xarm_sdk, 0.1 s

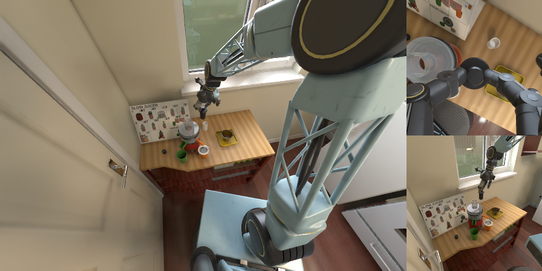R 631 324 364, 23 24 -94, 75 -67 2, 21, tips 0 -22 175, 30 94 176, 0 22 177, -30 94 176. Camera 13 216 919, 59 10 -80, 17 -99 0
arm.set_servo_cartesian([630.7, 324.4, 363.8, 179.1, -19.4, 48.6])
arm.set_gripper_position(117)
arm.move_thumb(0.0, -22.3, 175.3)
arm.move_index(30.3, 94.3, 175.9)
arm.move_middle(0.0, 22.0, 177.3)
arm.move_ring(-30.3, 94.2, 175.9)

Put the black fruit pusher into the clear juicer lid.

arm.set_servo_cartesian([605.2, 350.4, 410.3, 179.1, -19.3, 47.9])
arm.set_gripper_position(36)
arm.move_thumb(0.0, -4.5, 168.0)
arm.move_index(30.3, 94.4, 175.8)
arm.move_middle(0.0, -5.4, 165.2)
arm.move_ring(-30.3, 94.3, 175.9)
